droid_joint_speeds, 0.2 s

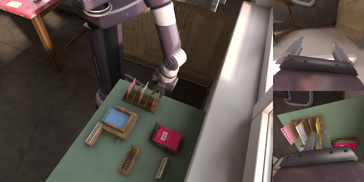R joints 5 47 31 75 -5 38 75, 456 -237 111, -18 -4 -98, 95 25 -18, 22. L joints 19 21 18 106 0 35 -19, 408 310 272, 0 0 -100, 0 100 0, 94. Torso joints 822. Base. Camera 723 -688 796, -40 46 -79, 75 66 0

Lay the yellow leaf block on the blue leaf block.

[0.00, 0.00, 0.00, 0.00, 0.00, 0.00, 0.02, 0.98, 0.00, 0.00, 0.00, 0.00, 0.00, 0.00, 0.00, 0.00, 0.000, 0.000, 0.000, 0.00]
